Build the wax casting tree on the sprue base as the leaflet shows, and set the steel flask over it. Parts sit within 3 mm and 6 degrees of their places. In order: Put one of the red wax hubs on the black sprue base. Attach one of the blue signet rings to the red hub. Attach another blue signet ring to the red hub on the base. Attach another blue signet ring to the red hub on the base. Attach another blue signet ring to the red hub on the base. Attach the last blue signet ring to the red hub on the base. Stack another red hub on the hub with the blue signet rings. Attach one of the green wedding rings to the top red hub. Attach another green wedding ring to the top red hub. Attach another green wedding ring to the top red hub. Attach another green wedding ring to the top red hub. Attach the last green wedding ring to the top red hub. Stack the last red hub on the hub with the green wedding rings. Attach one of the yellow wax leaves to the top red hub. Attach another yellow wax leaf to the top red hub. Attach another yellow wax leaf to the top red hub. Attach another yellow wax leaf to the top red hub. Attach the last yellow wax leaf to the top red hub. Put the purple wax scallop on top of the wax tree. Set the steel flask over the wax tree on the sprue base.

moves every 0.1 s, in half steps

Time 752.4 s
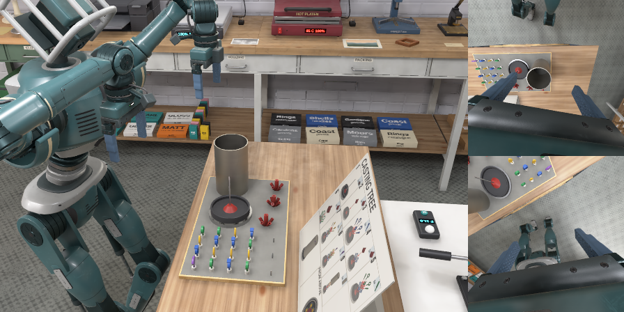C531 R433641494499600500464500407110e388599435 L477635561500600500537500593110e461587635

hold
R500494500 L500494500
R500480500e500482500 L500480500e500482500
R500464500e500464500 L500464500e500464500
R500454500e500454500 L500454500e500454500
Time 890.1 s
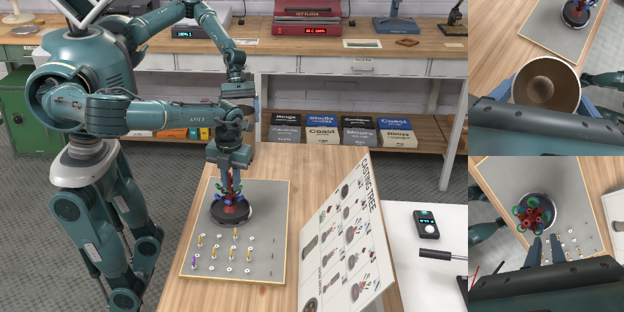C531 R492683505500600507594502466019e433604461 L499682600507583445401500487099e456604687

R511572430512472494500
R508578446511472496500
R505568466508476496500
R502548484505484496500
R499524494
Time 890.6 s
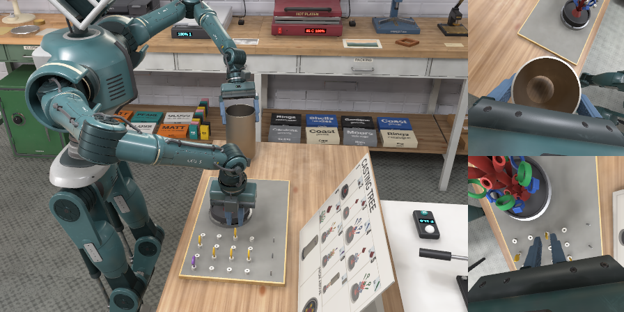C531 R494700493501599516599501487019e430615457 L499682600507583445401500487099e456604687

hold
hold
hold
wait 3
R498506499
R498512499
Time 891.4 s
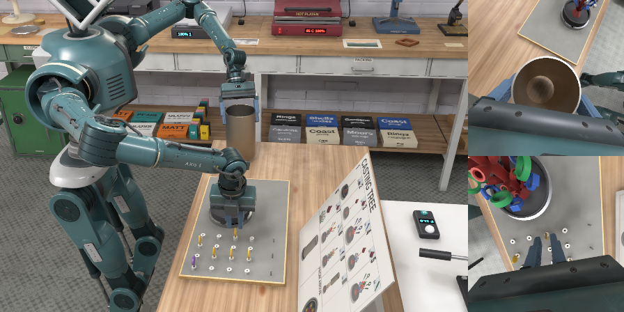C531 R494702493501599516599501488019e430616457 L499682600507583444401500487099e456604687

R500518500
R500520500
R500518500
R498514499e503500502
hold
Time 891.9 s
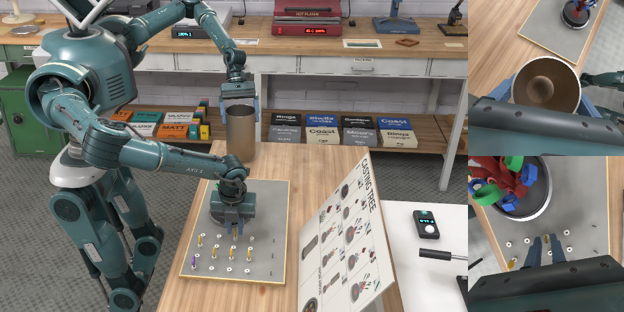C531 R494707493501599516599501488019e431618458 L499682600507583444401500487099e456604687

hold
hold
R500500500500500500482
hold
hold
hold
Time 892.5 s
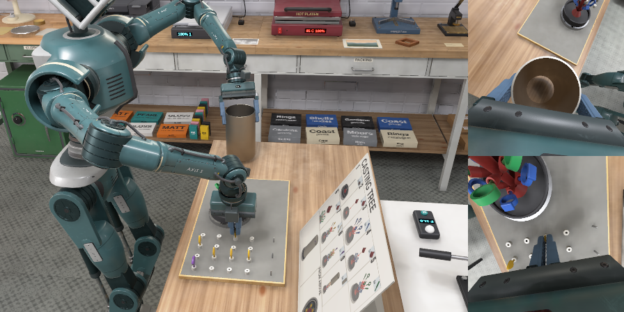C531 R494707493501599516599501488005e431618458 L499682600507583445401500487099e457604687

hold
hold
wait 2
R497490500
R499480502500498500500
R501464508499492504500
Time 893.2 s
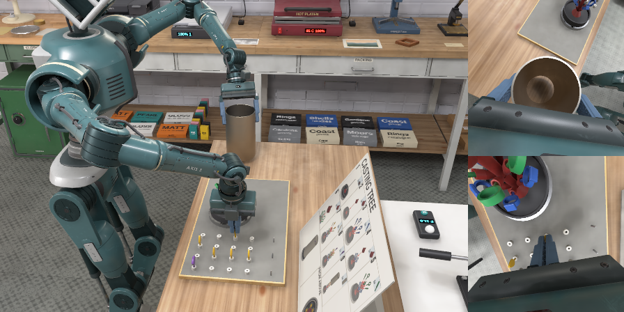C531 R494705493501599516599501488003e431617458 L499682600507583445401500487099e457604687

R502452514497484510500
R504444521493476515500
R505440526493470520500e542470537
R505440529491468521500
R507442530491468521500
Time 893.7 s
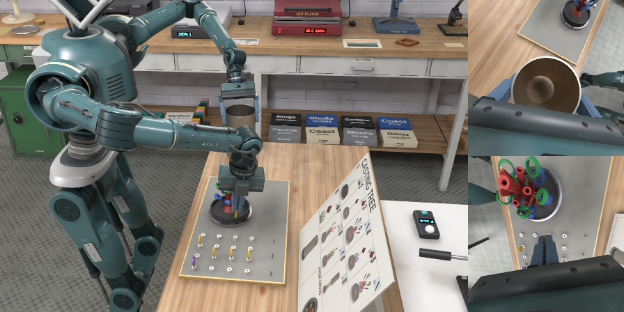C531 R495690498484598510598515510003e439610465 L499682600507583444401500487099e457604687

R512450540493470522500
R517458551494470521500
R519464555493468520500
R520466556493468520500
R520468556491470521500e551496594
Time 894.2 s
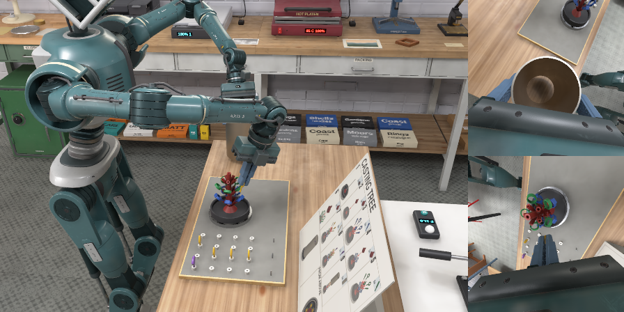C531 R500679511464593496587535536003e453609483 L499682600507583445401500487099e457604687

R518468556493470520500
R506470558493468520500
R490476556493468520500
R479486544493470520500
R473498529492474517500
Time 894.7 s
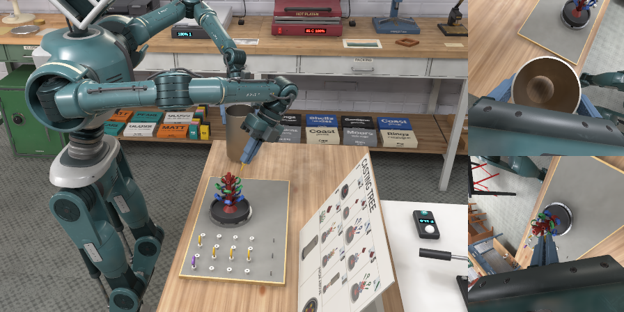C531 R501672525452585480568551553003e462609504 L499682600507583445401500487099e456604687

R477510513495480514500
R486514499497486510500
R494510495499494504500
R497504498
hold
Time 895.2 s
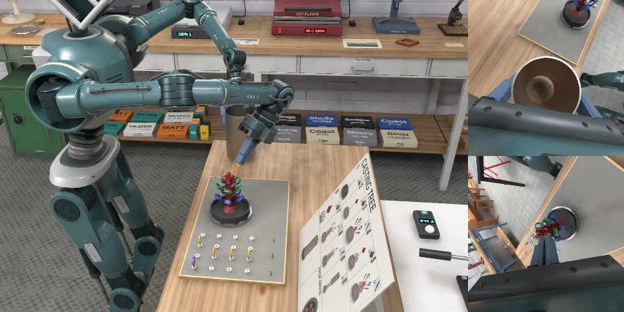C531 R497674527448580470555558560003e463611507 L499682600507583445401500487099e456604687

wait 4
R498500499
R497502498
R497506498
R495508496500498500500
R495508494
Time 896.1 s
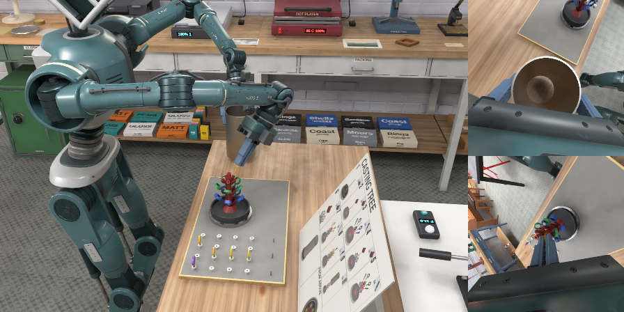C531 R497675527448580470555558560003e463612506 L499682600507583445401500487099e456604687

R495508494
R495508496
R495508496496500502500
R495506496495500504500
R497506498496500505500
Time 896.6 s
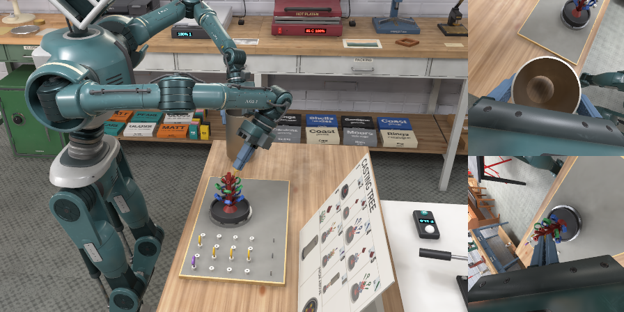C531 R496677525447579468554560559003e463613505 L499682600507583445401500487099e456604687

R498504499498500503500
hold
hold
hold
R498500499500500500515
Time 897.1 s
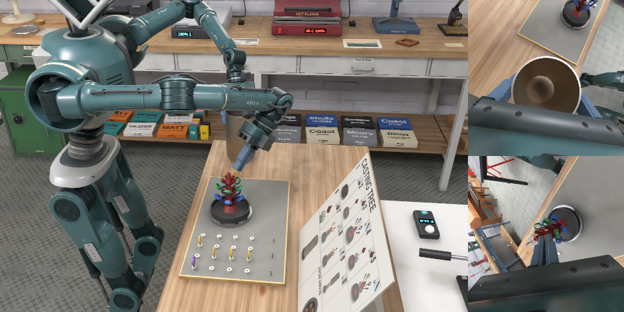C531 R496678525446577467553562558003e463614506 L499682600507583444401500487099e456604687

hold
hold
hold
hold
hold
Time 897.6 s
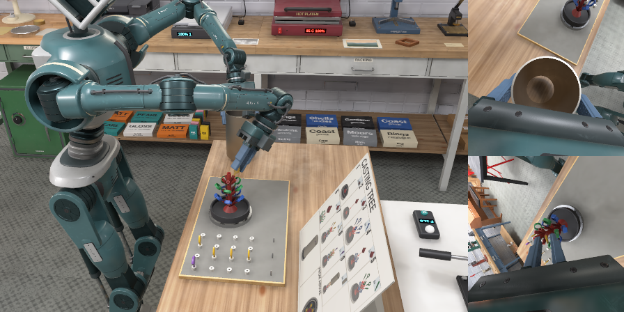C531 R496678525446577467553562558018e463614506 L499682600507583445401500487099e456604687

R504490505
R508484506501502498500
R516488492502510494500e499488502
R519498472504518488500
R518510451506524482500
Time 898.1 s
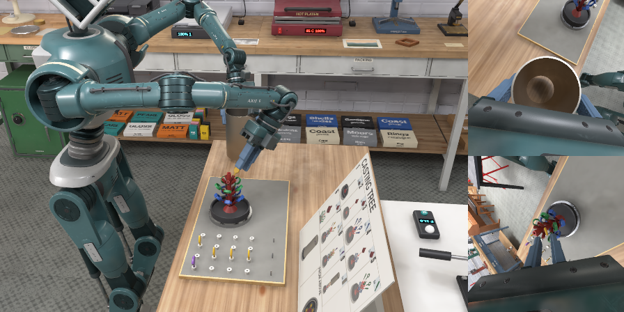C531 R499676522448581474562557554018e463612506 L499682600507583444401500487099e456604687

R509520439507528480500
R494526435509530479500
R480528437509530479500
R472528438509530479500e448488403
R468530440510530480500e442490408
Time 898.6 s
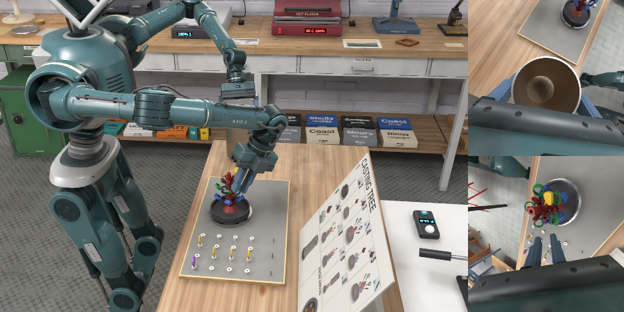C531 R496684505460591493584540538018e453610483 L499682600507583445401500487099e456604687

R468528440510530480500
R469528439509530479500
R470528440509530479500
R470528440509530479500
R470528437509530479500
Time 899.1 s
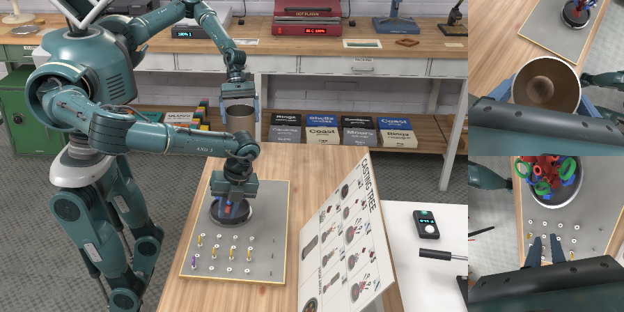C531 R488691491477597508596522517018e435612461 L499682600507583444401500487099e456604687

R470528437509530479500e417510444
R470530437509532479500e416512451
R474528442509530479500e420516459
R480526457507522485500e441520472
R488522473506516489500e462520484
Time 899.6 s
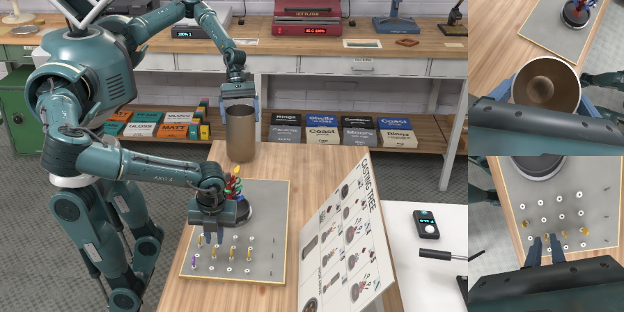C531 R481700475499598519600503491018e414616449 L499682600507583445401500487099e456604687

R496512489
hold
R500500500
hold
R498500499500502500500
hold
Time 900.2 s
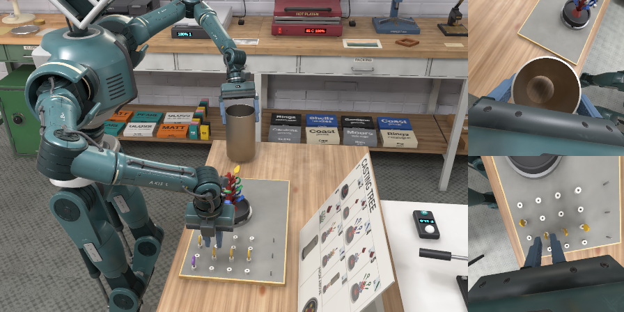C531 R481701474501598520599501488018e412617448 L499682600507583445401500487099e457604687

hold
hold
R498504499
R497510500
R497516500
R497518500
